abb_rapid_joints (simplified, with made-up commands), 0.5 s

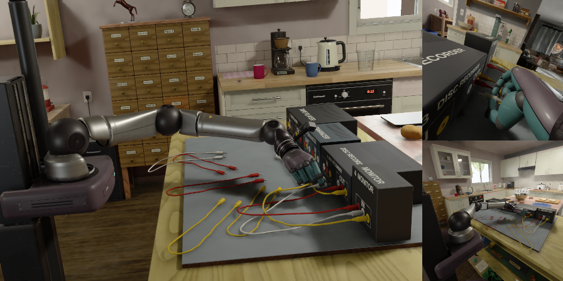R joints -41 94 -86 62 28 50 100, 743 -79 41, 39 -39 -83, -1 -91 42, 1, tips 17 35 106, 19 56 108, 6 45 62, -10 43 55, -22 42 51. Torso joints 707. Base. Camera 424 -1254 547, 2 96 -28, 100 -5 -8
MoveAbsJ [-40.9,94.1,-85.5,62.1,28.2,50.4,100.4], v10, fine, tool0;
g_MoveTo 0.5;
Set_thumb [17.4,34.8,106.3];
Set_index [18.5,55.7,108.3];
Set_middle [6.5,44.9,62.5];
Set_ring [-10.0,43.1,55.4];
Set_little [-21.8,41.8,50.7];
Set_torso [707.3];
Set_base [0.0,0.0,0.0];

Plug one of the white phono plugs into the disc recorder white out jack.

MoveAbsJ [-36.7,94.6,-86.8,53.5,27.1,57.4,103.8], v80, fine, tool0;
g_MoveTo 0.0;
Set_thumb [18.1,42.1,102.8];
Set_index [19.7,48.3,104.4];
Set_middle [6.5,44.7,62.7];
Set_ring [-10.4,42.8,55.5];
Set_little [-21.4,41.7,50.7];
Set_base [0.0,0.2,0.0];
